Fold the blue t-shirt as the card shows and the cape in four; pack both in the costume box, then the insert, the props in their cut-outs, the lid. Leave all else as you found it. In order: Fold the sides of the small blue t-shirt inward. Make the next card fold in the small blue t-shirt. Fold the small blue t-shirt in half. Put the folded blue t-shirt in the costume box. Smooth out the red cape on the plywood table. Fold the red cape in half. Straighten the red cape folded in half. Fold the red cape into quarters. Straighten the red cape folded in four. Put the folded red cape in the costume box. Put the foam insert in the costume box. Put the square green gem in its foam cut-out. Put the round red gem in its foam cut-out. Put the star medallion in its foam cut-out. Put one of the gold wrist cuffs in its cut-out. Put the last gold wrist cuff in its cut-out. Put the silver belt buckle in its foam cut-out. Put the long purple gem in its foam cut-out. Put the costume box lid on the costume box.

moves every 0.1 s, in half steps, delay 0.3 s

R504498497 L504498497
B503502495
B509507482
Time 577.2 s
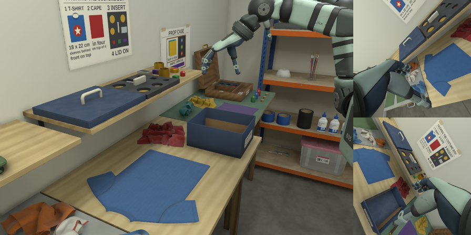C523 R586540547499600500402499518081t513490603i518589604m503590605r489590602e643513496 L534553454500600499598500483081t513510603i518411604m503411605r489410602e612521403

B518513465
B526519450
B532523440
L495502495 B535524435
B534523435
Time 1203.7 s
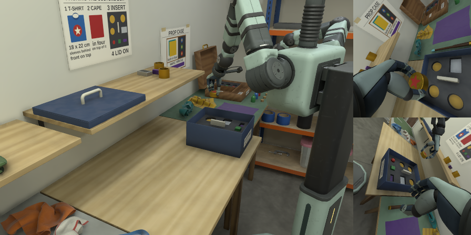C523 R617608610500600500407500464035t512515604i517563606m503563605r489564602e695532591 L547611568500600500539500408041t513491605i520437605m505437605r492465547e557502511

L510566469500494500500e462556542
L507562476e474556542
L503556483500496500500e481554537
L502550489e473554530
L501544494e472550524
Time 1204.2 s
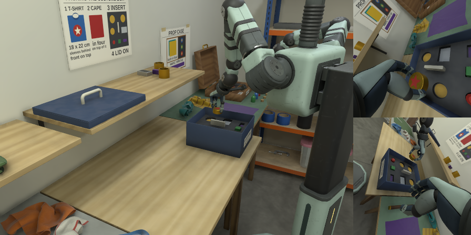C523 R617608610500600500407500464035t512515604i517563606m503563605r489564602e695532591 L551629560500600500543500410041t513491605i520437605m505437605r492465547e550515523

L499538496
L500532498
L500524498
L502516498
L501510496e486516501
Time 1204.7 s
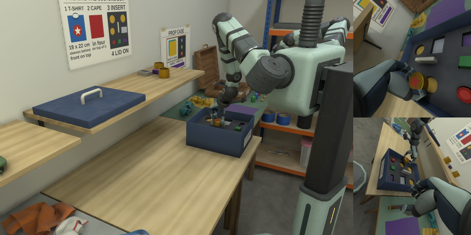C523 R617608610500600500407500464035t512515604i517563606m503563605r489564602e695532591 L551641559500600500545500410041t513491605i520437605m505437605r492465547e546526528

L499506496e481514498
hold
hold
hold
hold
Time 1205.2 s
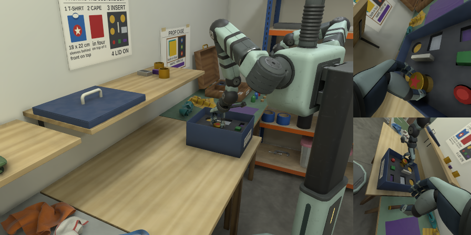C523 R617608610500600500407500464035t512515604i517563606m503563605r489564602e695532591 L551645559500600500545500410041t513491605i520437605m505437605r492465547e543531530

L502500498
L500504498
L500508500
L500508500
L500508500
L500508498
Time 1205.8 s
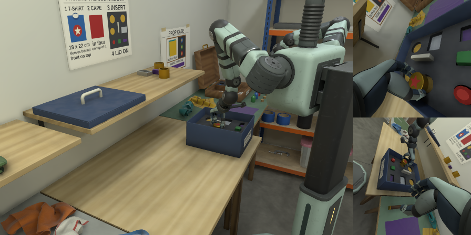C523 R617608610500600500407500464035t512515604i517563606m503563605r489564602e695532591 L551646559500600500545500410041t513491605i520437605m505437605r492465547e543532531

L500508498
L500508498
L499508496
L499508496
L500510498
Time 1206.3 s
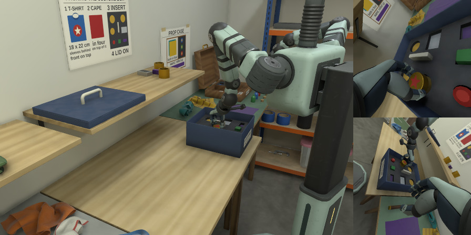C523 R617608610500600500407500464035t512515604i517563606m503563605r489564602e695532591 L551649560500600500545500410041t513491605i520437605m505437605r492465547e543534531

L502510498
L501508496
L499508496
L500506498
hold
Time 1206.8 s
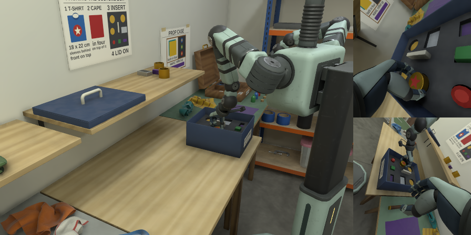C523 R617608610500600500407500464035t512515604i517563606m503563605r489564602e695532591 L551652560500600500545500410041t513491605i520437605m505437605r492465547e543537533

hold
Lt500489499i500505499m500506498r500499500
Lt500496500i500502500m500502500r500499500
Lt500501500i500499500m500499500r500501500
Lr500501500
Lt500501500i500499500m500499500
Li500499500m500499500
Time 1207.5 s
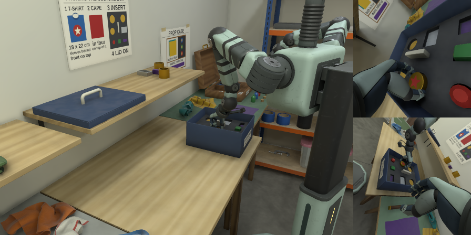C523 R617608610500600500407500464035t512515604i517563606m503563605r489564602e695532591 L551653560500600500545500410042t513492605i520437605m505437605r492464547e543538533

Lt500503500i500497500m500497500
Lt500505500i500492500m500492500r500501502
L499500496t500504500i500492500m500492500r500501504
Lt500501500m500494500r500501506
Lt500499500
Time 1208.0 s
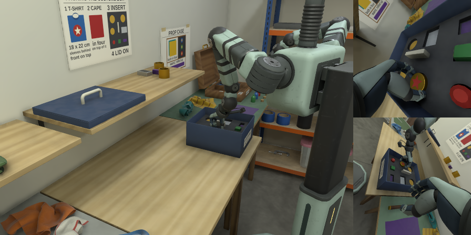C523 R617608610500600500407500464035t512515604i517563606m503563605r489564602e695532591 L551653560500600500545500410048t513494605i520434605m505434605r492465547e543538533

Lt500498500r500500504
hold
Lr500500502
hold
L502498498
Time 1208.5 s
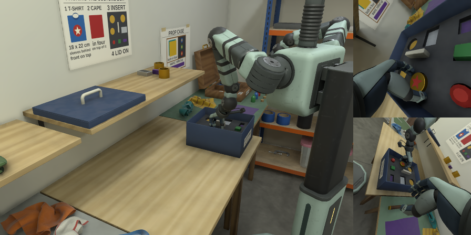C523 R617608610500600500407500464035t512515604i517563606m503563605r489564602e695532591 L551653560500600500545500410056t513495605i520427605m505427605r492466555e543538533

L500490498
L500482498
L500476498
L501472496
L501470496
L500470498
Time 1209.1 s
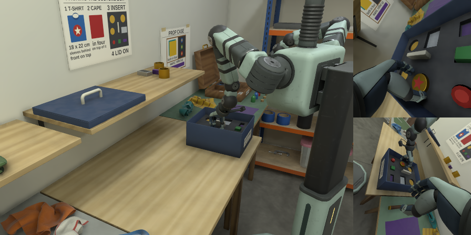C523 R617608610500600500407500464035t512515604i517563606m503563605r489564602e695532591 L551650560500600500544500410056t513495605i520427605m505427605r492466555e543535532

L500480498
hold
hold
hold
hold
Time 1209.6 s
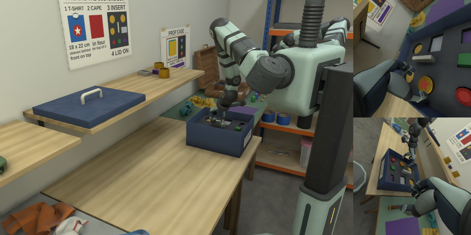C523 R617608610500600500407500464035t512515604i517563606m503563605r489564602e695532591 L551644560500600500545500410056t513495605i520427605m505427605r492466555e544530530

L499494496t500502500i500498500m500498500
L499490496t500505500i500494500m500494500
L498482498t500509500i500491500m500491500
L498474498500502500500t500507500
L496464499
L494456499500504500500
L490448500
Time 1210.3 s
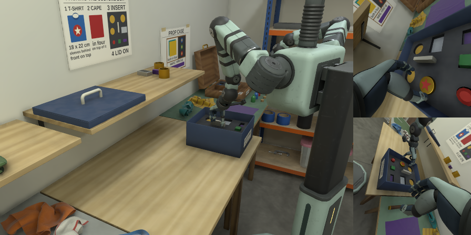C523 R617608610500600500407500464035t512515604i517563606m503563605r489564602e695532591 L551642560500600500545500410066t513500605i520421605m505421606r492466555e544528528

L488440500500504500500
L486432503500504500500
L482426504502506500500
L480422504502506498500
L476420505500506498500
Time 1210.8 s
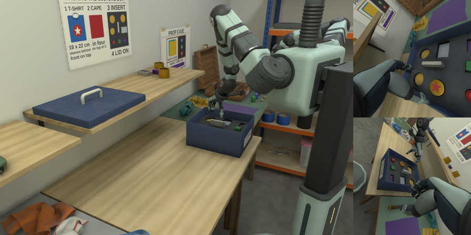C523 R617608610500600500407500464035t512515604i517563606m503563605r489564602e695532591 L548628561500600500541500409074t513504605i520418605m505418605r492466555e542513517

L475418509500506500500
L473418509500506500500
L469418510500506500500
L467420511500506500500
L464426513500506500500
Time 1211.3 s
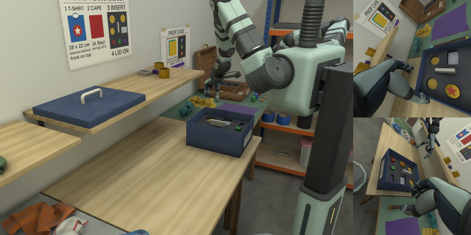C523 R617608610500600500407500464035t512515604i517563606m503563605r489564602e695532591 L542606563500600500536500407074t513504605i520418605m505418605r492466555e540500497

L462434514500506500500
L458442517500504500500
L455450517500504500500
L447454521500506500500
L440458524500506500500
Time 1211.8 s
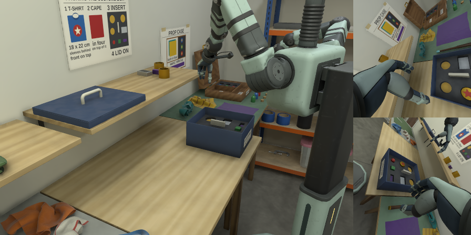C523 R617608610500600500407500464035t512515604i517563606m503563605r489564602e695532591 L533586567500600500531500405074t513504605i520418605m505418605r492466555e539497485

L433462530500506500500
L429466533500506500500
L427472533502506500500
L427480533502506502500
L429490533500504502500
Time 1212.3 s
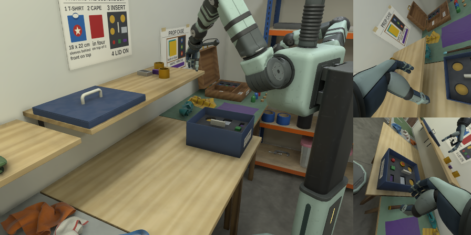C523 R617608610500600500407500464035t512515604i517563606m503563605r489564602e695532591 L517574575500600499525499403074t513504605i520418605m505418605r492466555e534500486

L433498532500504500500
L439504531
L444506528
L451508522
L461508518
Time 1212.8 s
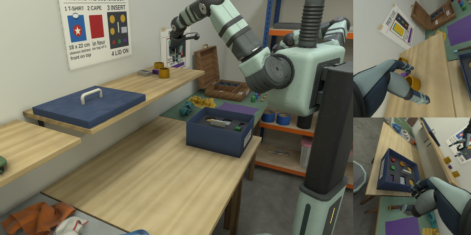C523 R617608610500600500407500464035t512515604i517563606m503563605r489564602e695532591 L497571585501600499521499402074t513504605i520418605m505418605r492466555e528508497

L468508515500502502500
L475508509
L483506506
L490502502
L496500499
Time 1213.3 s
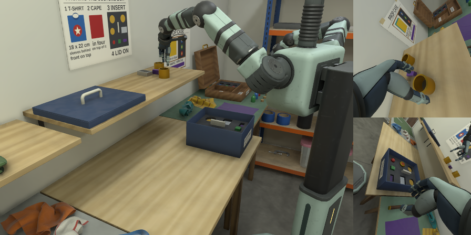C523 R617608610500600500407500464035t512515604i517563606m503563605r489564602e695532591 L486574592500600499520499402074t513504605i520418605m505418605r492466555e525517505

hold
hold
hold
L501500496
L501502496502500500500
L502506498
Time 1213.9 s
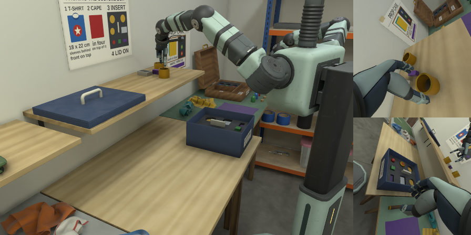C523 R617608610500600500407500464035t512515604i517563606m503563605r489564602e695532591 L484574593500600500520500402074t513504605i520418605m505418605r492466555e525518506

L502508498
L502510498
L501510496
L501512496
L501510496
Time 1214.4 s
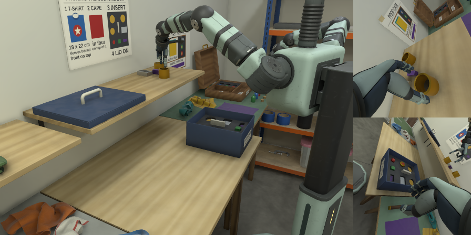C523 R617608610500600500407500464035t512515604i517563606m503563605r489564602e695532591 L484576593500600500520500402074t513504605i520418605m505418605r492466555e524519506

L501510496
L499510496
L499512496
L501512496
L501510496
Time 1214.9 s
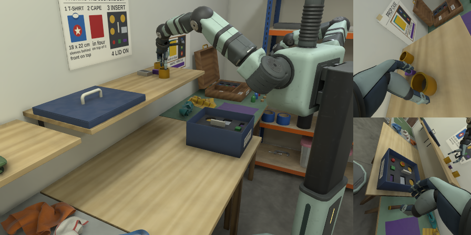C523 R617608610500600500407500464035t512515604i517563606m503563605r489564602e695532591 L485579593500600500520500402074t513504605i520418605m505418605r492466555e524519506

L499508496
L499508496
L501506496
L501504496
hold
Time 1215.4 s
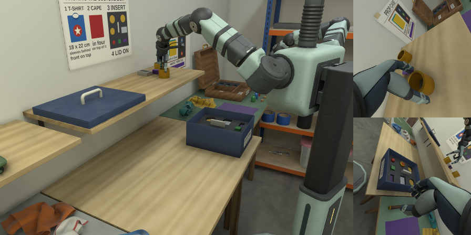C523 R617608610500600500407500464035t512515604i517563606m503563605r489564602e695532591 L484582593500600500520500402074t513504605i520418605m505418605r492466555e523520506

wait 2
Lt500498500i500503500m500502500
Lt500496500i500505500m500505500
Lt500496500i500505500
Lt500496500i500505500m500505500
Lt500496500i500505500m500505500
Lt500496500i500505500m500505500
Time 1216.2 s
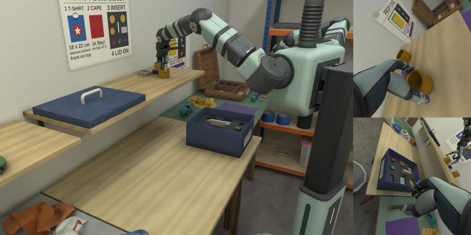C523 R617608610500600500407500464035t512515604i517563606m503563605r489564602e695532591 L485583593500600500520500402068t513501605i520421605m505421605r492466555e523520506

Lt500496500i500505500m500505500
Lt500496500i500505500m500505500
Li500505500m500505500
Lt500496500i500505500m500505500
Lt500501500i500499500m500502500
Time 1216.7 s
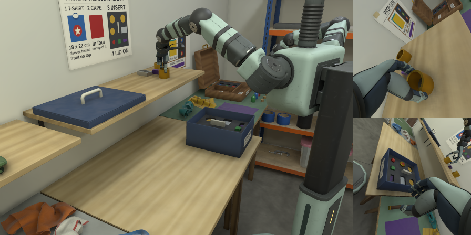C523 R617608610500600500407500464035t512515604i517563606m503563605r489564602e695532591 L485583593500600500520500402055t513495605i520429605m505428605r492466555e523520506

Lt500496500i500501500
Lt500490500i500504500m500503499r500500498
Lt500485499i499507499m500505498
Lt500487499r500500497
Lt501487499i499507499m500507499
Lr500500498
Lt501487499r500500498
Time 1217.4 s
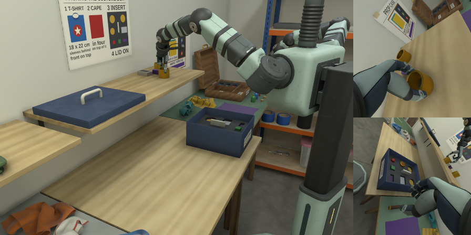C523 R617608610500600500407500464035t512515604i517563606m503563605r489564602e695532591 L485583593500600500520500402049t512493605i520432605m505431605r492466553e523520506

Lr500500498
hold
L501494496r500500498
L501488496
L503480495
L505476493r500499498
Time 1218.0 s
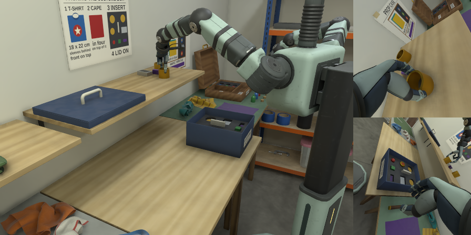C523 R617608610500600500407500464035t512515604i517563606m503563605r489564602e695532591 L485583593500600500520500402049t513493605i520432605m505431605r492466550e523520506

L507476493
L512480489
L520486486
L529492482500498500500r500499499
L542494475e507476474
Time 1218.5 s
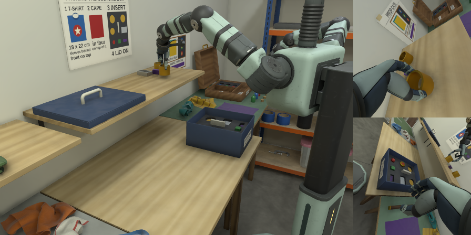C523 R617608610500600500407500464035t512515604i517563606m503563605r489564602e695532591 L486578592500600500520500402049t513493605i520432605m505431605r492465548e524517504

L555494468
L566494462500498500500
L573494459
L580496459
L578498460500498500500
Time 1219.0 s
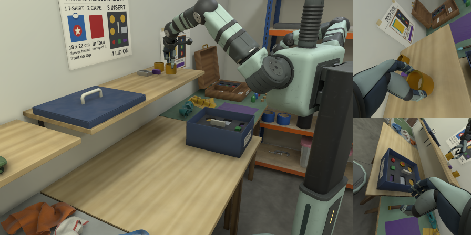C523 R617608610500600500407500464035t512515604i517563606m503563605r489564602e695532591 L497576587500600500521500402049t513493605i520432605m505431605r492464547e528508495

L570498463
L563498467500498498500
L552502473
L543510479500498500500
L537526482500498500500
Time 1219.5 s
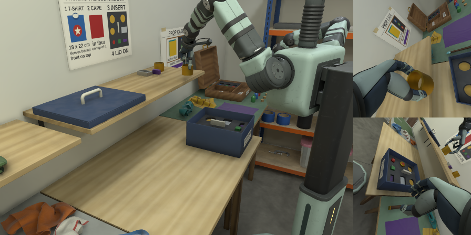C523 R617608610500600500407500464035t512515604i517563606m503563605r489564602e695532591 L515576577499600500522501403049t513493605i520432605m505431605r492464546e533501487

L534544485500496498500
L532562487
L529574490500496500500
L523580493
L517580494500498500500
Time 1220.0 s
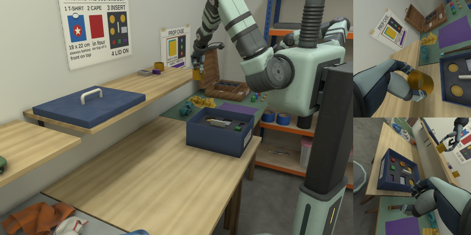C523 R617608610500600500407500464035t512515604i517563606m503563605r489564602e695532591 L528583572500600500525500403049t513493605i520432605m505431605r492464546e536499487

L511576496500498500500e481534547
L505570497e479538545
L500568500e480540545
L498568500e482544544
L498568500e482548542
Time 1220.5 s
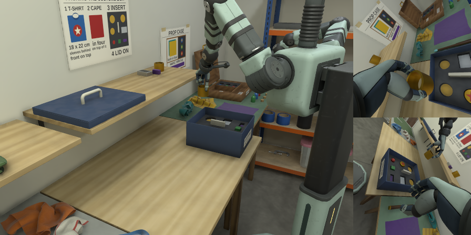C523 R617608610500600500407500464035t512515604i517563606m503563605r489564602e695532591 L533605571500600500528500404049t513493605i520432605m505431605r492464546e532506499

L498566500e484548540
L498564500e483550536
L498560498
L497554496
L500546498
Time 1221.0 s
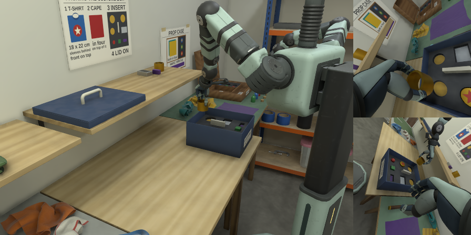C523 R617608610500600500407500464035t512515604i517563606m503563605r489564602e695532591 L533623573500600500528500404049t513493605i520432605m505431605r492464546e528519510

L500540498
L499532496
L501526496502498500500
L502518498
L500512498
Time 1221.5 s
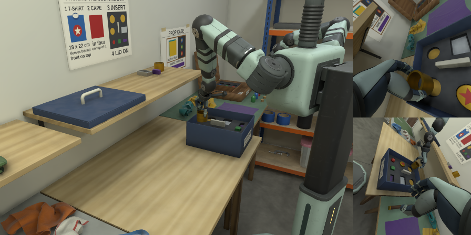C523 R617608610500600500407500464035t512515604i517563606m503563605r489564602e695532591 L533637573500600500528500404049t513493605i520432605m505431605r492464546e525528515

hold
L499502496
hold
hold
hold
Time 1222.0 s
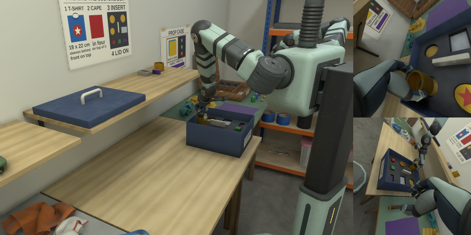C523 R617608610500600500407500464035t512515604i517563606m503563605r489564602e695532591 L533641573501600501528501404049t513493605i520432605m505431605r492464546e525531517

L500500498
L500504498
L499508496
L499508496
L500508498
L502508498
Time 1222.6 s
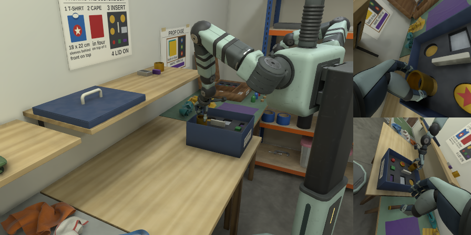C523 R617608610500600500407500464035t512515604i517563606m503563605r489564602e695532591 L533642573501600501528501404049t513493605i520432605m505431605r492464546e525532517

L502508498
L500508498
L499508496
L499508496
L499508496
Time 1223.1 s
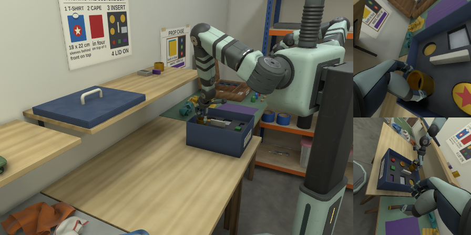C523 R617608610500600500407500464035t512515604i517563606m503563605r489564602e695532591 L533645573501600501528501404049t513493605i520432605m505431605r492464546e524534518

L499508496
L500508498
L500508498
L500506498
L499506496
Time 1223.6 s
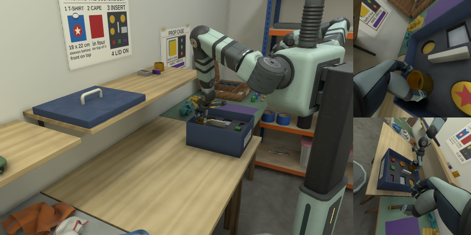C523 R617608610500600500407500464035t512515604i517563606m503563605r489564602e695532591 L533647573501600501528501404049t513493605i520432605m505431605r492464546e524536519

L499504496
L500502498
hold
hold
hold
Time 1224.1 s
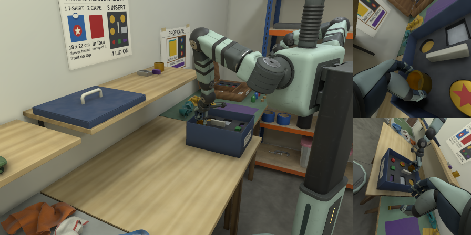C523 R617608610500600500407500464035t512515604i517563606m503563605r489564602e695532591 L533649573501600501528501404049t513493605i520432605m505432605r492464546e524538520

hold
hold
L500500498
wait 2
Lt500492500i500504500m500504500
Lt500499500i500501500m500501500
Lt500501500i500499500m500499500
hold
Lt500501500i500499500m500499500
Li500499500m500499500
Lt500504500i500496500m500496500
Lt500507500i500491500m500491500r500501504
Lt500505500
Lt500502500r500501504
Lt500499500r500501505
hold
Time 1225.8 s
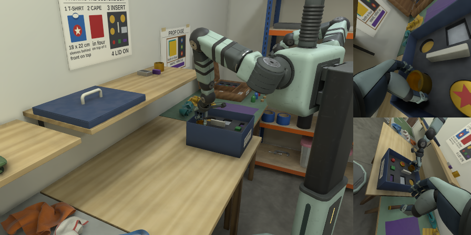C523 R617608610500600500407500464035t512515604i517563606m503563605r489564602e695532591 L533649573501600501528501404066t513501605i520423605m505423605r492465549e524538520

Lr500501504
Lr500500502
hold
L500496498
L502490498
L502480498
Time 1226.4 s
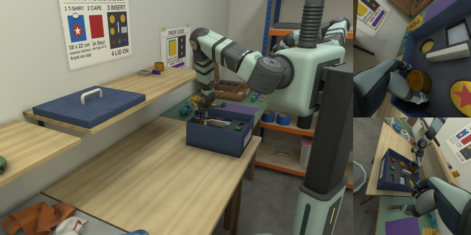C523 R617608610500600500407500464035t512515604i517563606m503563605r489564602e695532591 L533649573501600501528501404067t513501605i520422605m505421605r492466555e524538520

L499466496
L499458496
L501458496
L500464498
L500480498
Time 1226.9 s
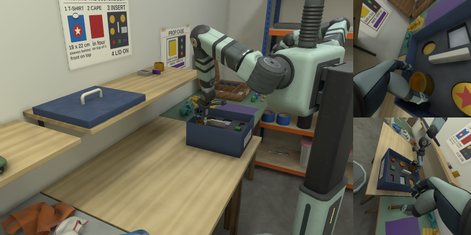C523 R617608610500600500407500464035t512515604i517563606m503563605r489564602e695532591 L533644573501600501528501404067t513501605i520422605m505421605r492466555e525532517

hold
hold
R502494502500504500500t500499500i500501500m500501500r500501500 L499494494
R506488507500508500500t500496500i500504500m500504500r500504500 L498486488500502502500
R511478516500512500500t500492500i500508500m500508500r500508500 L498472478
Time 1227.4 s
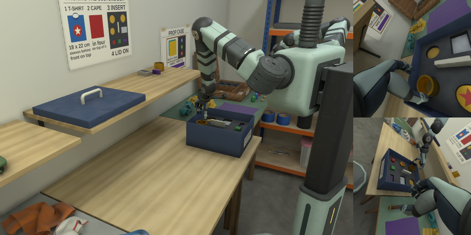C523 R617608610500600500407500464035t512515604i517563606m503563605r489564602e695532591 L533638573501600501528501404067t513501605i520422605m505421605r492466555e525528516

R515468525502518500500t500490500i500510500m500510500r500510500 L494462469498504500500
R519458535502526500500t500489500i500511500m500511500r500511500 L490460459498506500500
R521452543500530500500t500488500i500511500m500511500r500511500e520510490 L486464450500506500500
R522450547500530500500t500490500i500510500m500510500r500510500e518530500 L483472446500506500500e474480442
R524450548500532500500e513530503 L481480445500506500500e472488440
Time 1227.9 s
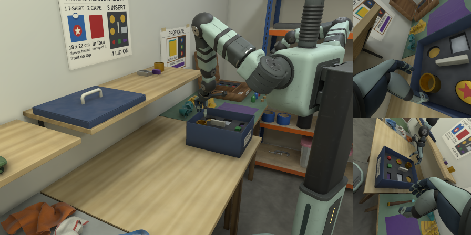C523 R619603616500600500403500476053t512507604i518572606m503572605r489573602e699532588 L531631568499600500526500403067t513501605i520422605m505421605r492466555e525521509

R524450548500532498500e505514503 L478486441500508500500
R522448547502532498500e498500502 L475488438500508500500
R521448545502532500500e496494501 L474488434500506498500
R523450544500532500500e491492504 L474490432500506498500
R524450546500530500500e487490507 L472492430500508500500
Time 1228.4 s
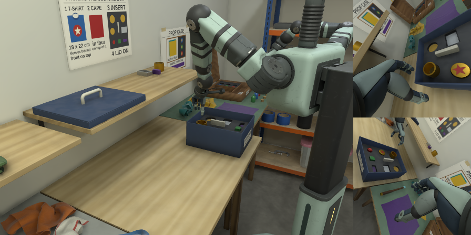C523 R625591628500600499400500502076t512496604i518584606m503584605r489584603e702538588 L527626555499600500520500402067t513501605i520422605m505421605r492466555e519517495

R522450547502530500500e484488509 L472494430498508500500
R518456539502528498500e483486507 L473496436500506500500
R517466531500522498500e483486507 L477498446500504500500
R510476520500514500500 L484500460500504500500
R507484513502510500500 L491500477
